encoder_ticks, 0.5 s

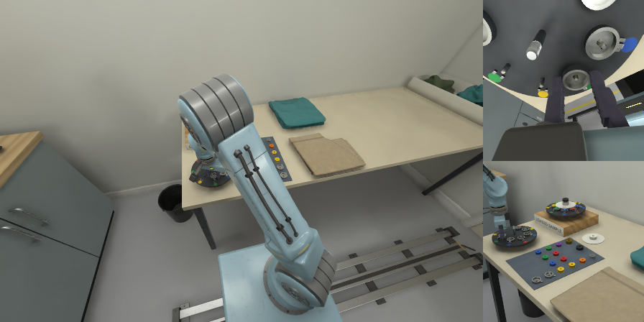R joints -40 33 -20 112 6 45 22, 482 197 60, -1 0 -100, -42 -91 1, 30. Torso joints 453. Camera 17 167 639, 65 -15 -74, -23 -97 0
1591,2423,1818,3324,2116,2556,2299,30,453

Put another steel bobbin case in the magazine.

1595,2433,1824,3328,2126,2540,2299,0,453
